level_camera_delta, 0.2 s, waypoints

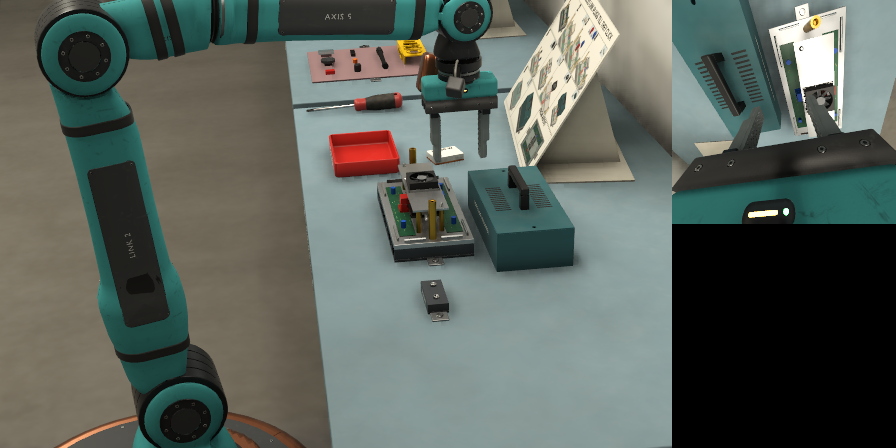R 160 645 1585, 1 100 0, -100 1 -7, 61. Base. Camera 782, -2 43 90, 100 5 0

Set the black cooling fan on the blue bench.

R453509515500500500500
